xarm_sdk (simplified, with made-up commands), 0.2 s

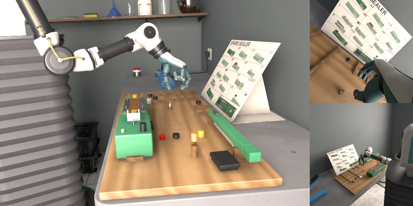R 501 -334 112, -2 -1 -100, 93 -37 -1, 34, tips 15 23 125, 24 72 126, 6 72 125, -10 40 66, -22 39 59. Base. Camera 13 -1149 315, 42 87 -27, 89 -45 -5
arm.set_servo_cartesian([500.6, -334.4, 111.9, -179.3, 1.0, 68.4])
arm.set_gripper_position(298)
arm.move_thumb(15.0, 22.9, 124.6)
arm.move_index(23.6, 71.5, 125.7)
arm.move_middle(6.0, 71.5, 125.3)
arm.move_ring(-10.0, 40.3, 66.1)
arm.move_little(-21.6, 39.3, 59.4)
base.move(0.0, 0.0, 0.0)

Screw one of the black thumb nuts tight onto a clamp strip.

arm.set_servo_cartesian([566.1, -333.4, 106.0, -179.8, 0.2, 68.4])
arm.set_gripper_position(300)
arm.move_thumb(15.0, 23.9, 124.5)
arm.move_index(23.6, 69.6, 125.7)
arm.move_middle(6.0, 70.5, 125.3)
arm.move_ring(-10.1, 40.2, 65.5)
arm.move_little(-20.8, 39.2, 58.7)
